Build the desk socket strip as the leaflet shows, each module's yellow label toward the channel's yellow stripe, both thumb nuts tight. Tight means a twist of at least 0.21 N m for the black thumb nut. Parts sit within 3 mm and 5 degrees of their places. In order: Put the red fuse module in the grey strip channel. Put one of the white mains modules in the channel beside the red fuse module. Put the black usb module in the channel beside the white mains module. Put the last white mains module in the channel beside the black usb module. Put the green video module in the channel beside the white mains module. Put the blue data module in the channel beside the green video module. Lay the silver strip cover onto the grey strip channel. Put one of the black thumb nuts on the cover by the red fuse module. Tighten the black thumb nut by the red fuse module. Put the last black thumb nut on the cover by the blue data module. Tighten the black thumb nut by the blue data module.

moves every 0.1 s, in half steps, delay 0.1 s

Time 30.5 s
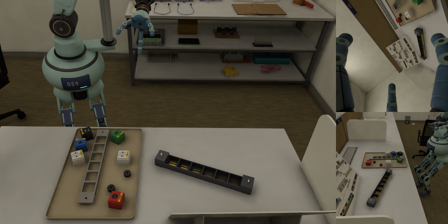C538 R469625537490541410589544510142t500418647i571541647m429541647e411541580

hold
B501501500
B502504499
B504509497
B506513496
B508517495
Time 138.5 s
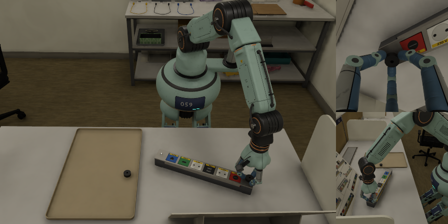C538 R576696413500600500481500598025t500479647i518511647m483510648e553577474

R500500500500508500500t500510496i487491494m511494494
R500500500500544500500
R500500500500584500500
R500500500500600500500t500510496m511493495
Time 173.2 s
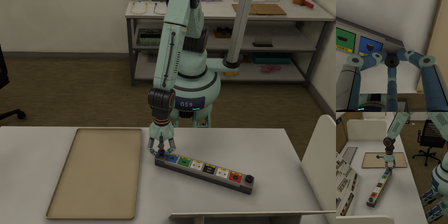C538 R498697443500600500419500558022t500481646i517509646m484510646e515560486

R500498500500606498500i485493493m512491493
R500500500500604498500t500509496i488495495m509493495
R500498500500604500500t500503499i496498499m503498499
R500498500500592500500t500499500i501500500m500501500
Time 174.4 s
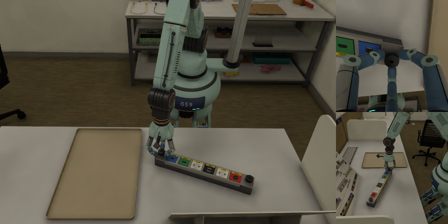C538 R498696443500600500416500554030t500476647i520511646m480511646e515560486

R500500502500396500500
R500500500500396500500
R500500500500396500500
R500500500500394500500
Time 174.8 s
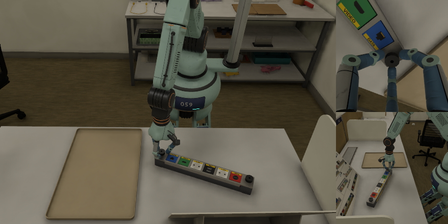C538 R498696443501600500405500469032t500476647i521512646m479512646e515560486

R500500500501394502500
R500500500501394502500
R500500500500394500500
R500500500500396500500
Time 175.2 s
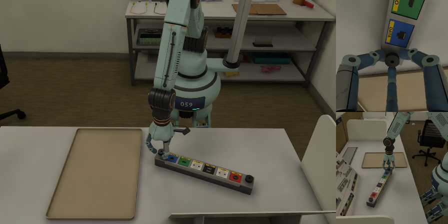C538 R498696443500600500447500415032t500476647i521512646m479512646e515560486

R500500500500396500500
R500500500502396500500
R500500500502394500500
R500500500500394500500
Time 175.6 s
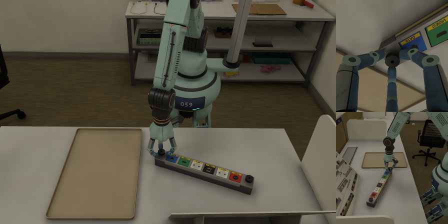C538 R498696443500600500523501403032t500476647i521512646m479512646e515560486

R500500500500396500500
R500500500500396502500
R500500500500394502500
R500500500500396500500
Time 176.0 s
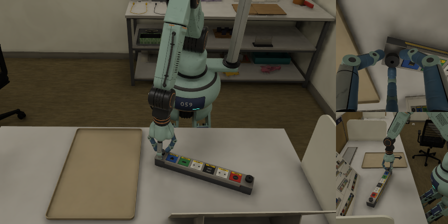C538 R498696443500600500585500448032t500476647i521512646m479512646e515560486

R500500500502396500500
R500500500502396500500
R500500500500396500500
R500500500500394500500t500505500i496498500m504498500
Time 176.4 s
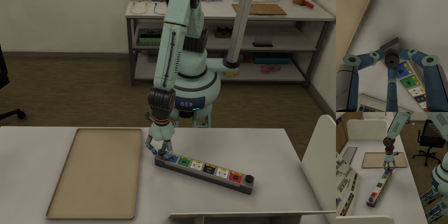C538 R498696443500600500594500533032t500476647i521512646m479512646e515560486

R500500500500394502500
R500500500500402500500t500505500i496498500m504498500
R500500500500438500500t500500499i496498500m501499500
Rt500503499i497498499m503498499
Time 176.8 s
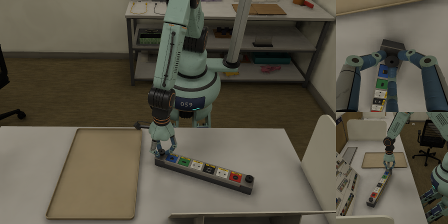C538 R498696443500600500557500582025t500480647i518511647m482511647e515560486

Rt500508497i492494496m509495496
R500500500500500500500t500512495i488492493m514493493
Rt500509496i490493495m511495495
R500500500500508500500i490493495
R500500500500544500500m511494495
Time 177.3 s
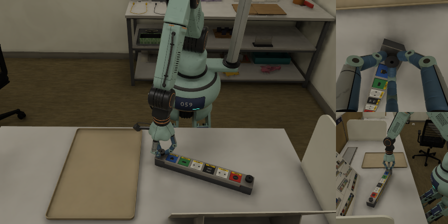C538 R498697443500600500553500585022t500481646i516510646m483510646e515560486

R500498500500584500500t500509496i490493494
R500498500500600500500t500510496i488493494m511493494
R500500500498606500500t500511495i487492493m513492493
R500500500498606500500t500512495i485492492m514491493
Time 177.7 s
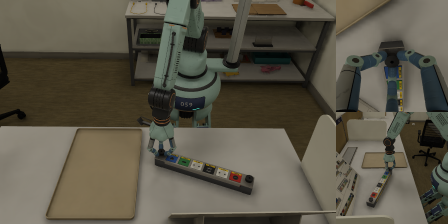C538 R498696443500600500588500547022t500481646i517509646m483510646e515560486

R500498500500606498500
R500498500500606498500
R500500500500606500500
R500498500500604500500
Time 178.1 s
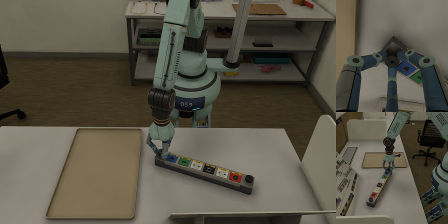C538 R498697443500600500595500470022t500482646i516509646m484510646e515560486

R500498500500604500500
R500500500500606500500
R500498500498606500500
R500498500498606500500
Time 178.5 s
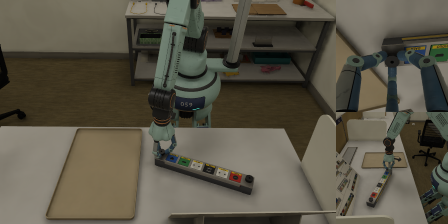C538 R499697443499600500537501407022t500482646i516509646m484510646e515560486

R500500500500604498500
R498498500500606498500
R498498500500608500500
R500498500500604500500
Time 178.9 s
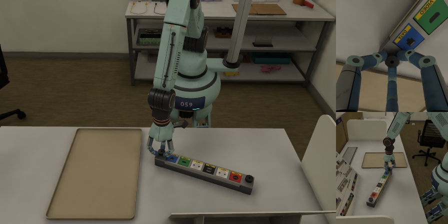C538 R498697443500600501469501405022t500481646i517509646m484510646e515561486

R500498500498604500500
R500498500498606500500m513490492
R500498500500604500500
R500498502500604500500
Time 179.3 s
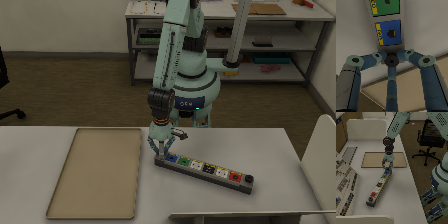C538 R499697443500600500411500455022t500481646i517509646m484510646e515560486

R500498502500606500500
R500498500500606500500
R500498500500606500500
R500498502498606500500
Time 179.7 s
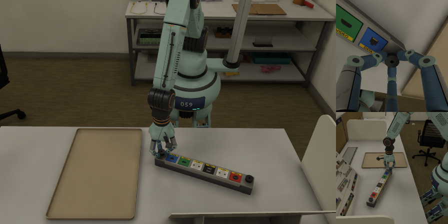C538 R499697443500600500405500532022t500481646i516509646m484509646e515560486

R500498502498604500500
R500498500500606500500
R500498500500606500500t500509496i489494494m510493495
R500498500500604500500t500503499i496498499m503498499
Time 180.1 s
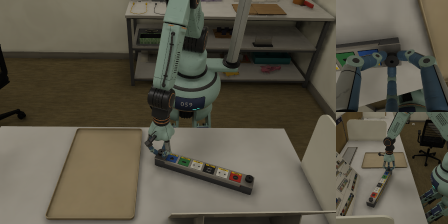C538 R498697443500600500456500590022t500481647i516509646m484509646e515560486

R500498500500592500500t500499500i501500500m499500500
R500498500500518500500t500497500i503502500m498501500
R500500500500438500500t500496500i503502500m497501500
R500500500500402500500
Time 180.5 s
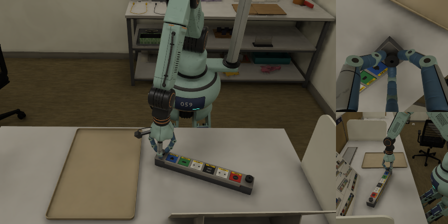C538 R498696443500600500507500600026t500479647i518510647m482510647e515560486

R500500500500394500500
R500500500500394500500i501501500m499501500
R500500502500394502500
R500500502500394502500
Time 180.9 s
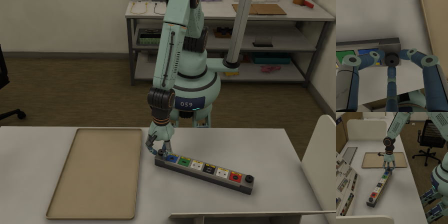C538 R498696443501600500436501577031t500476647i520512647m480511647e515560486

R500500500502394500500
R500500500502394500500
R500500500500396500500
R500500500500396500500
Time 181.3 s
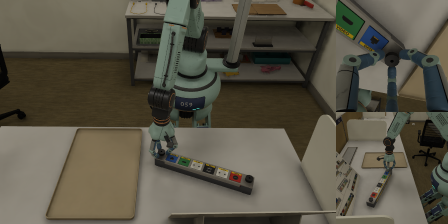C538 R498696443500600500400500507032t500476647i521512647m479512647e515560486

R500500500500396500500
R500500500500394500500
R500500500500394500500
R500500500502394500500
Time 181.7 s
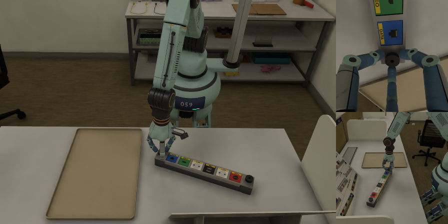C538 R498696443500600500424500435032t500476647i521512647m479512647e515560486

R500500500501394502500
R500500500500396500500
R500500500500398500500
R500500500500396500500
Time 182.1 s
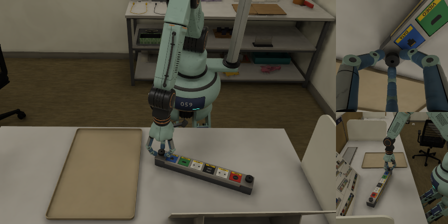C538 R498696443500600500503500400032t500476647i521512647m479512647e515560486

R500500500500394500500
R500500500500396500500
R500500500500396502500
R500500500500394502500
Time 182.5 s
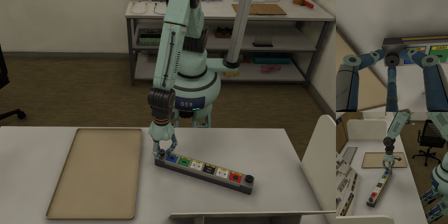C538 R498696443500600500566500425032t500476647i521512647m479512647e515560486

R500500500501394502500
R500500500502394500500
R500500500500394500500
R500500500500396500500
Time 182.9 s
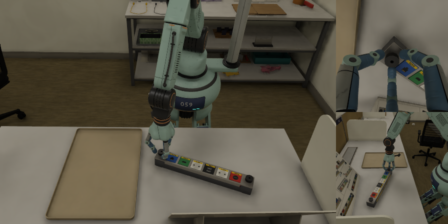C538 R498696443500600500600500495032t500476647i521512647m479512647e515560486

R500500500500396500500t500506500i495497500m505497500
R500500500500394500500
R500500500500400502500t500506500
R500500500500438502500t500502499i499499499m502500499
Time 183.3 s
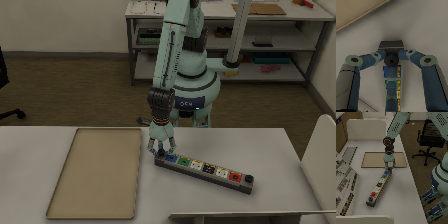C538 R498696443500600500568500573025t500480647i518510647m481510647e515560486

R500500500500478500500t500506497i493496497m508496496
Rt500511495i487492493m514493493
Rt500514493i484490491m517490491
R500500500500508500500
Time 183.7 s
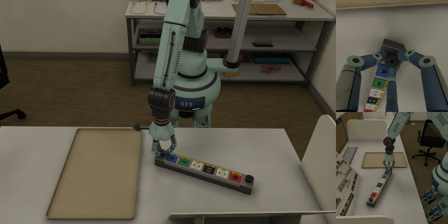C538 R498696443500600500553500585023t500481647i517510647m482510647e515560486

R500500500500544500500t500513494
R500500500500584500500
R500500500500602500500i484492492
R500498500500604500500
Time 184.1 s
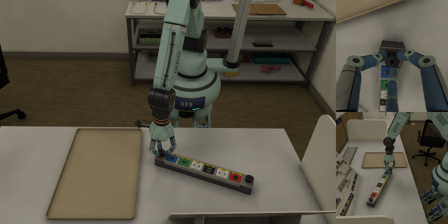C538 R498697443500600500577500563022t500482646i517509646m484510646e515560486

R500498500500606500500
R500500500500606500500
R500500500498606500500
R500498500498604500500
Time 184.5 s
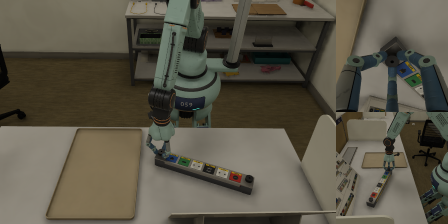C538 R498697443499600500599501489022t500482646i517509646m484510646e515560486

R500498500500604498500i483493492m514489492
R500500500500604498500
R500500500500604500500
R500498500500606500500
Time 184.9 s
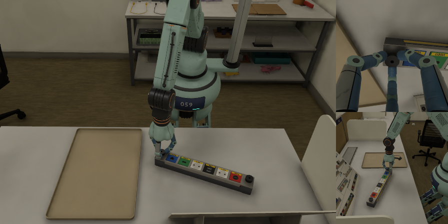C538 R498697443500600500563500422022t500482646i517509646m484510646e515560486

R500498500500606500500
R498500500498606500500
R500500500498604500500
R500498500500604500500
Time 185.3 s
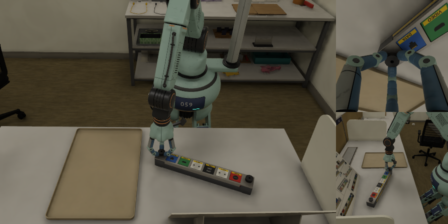C538 R499697443500600500479500402022t500482646i517509646m484510646e515560486

R498498500500606500500
R498498500500608500500
R498498500498606500500
R500498500498606500500i483493491m514488491
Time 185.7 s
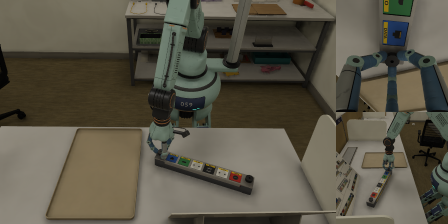C538 R499697443500600501415500447022t500481646i517509646m484510646e515560486

R500498502500604500500
R498498501500604500500
R500498502498606500500
R500498502498606500500
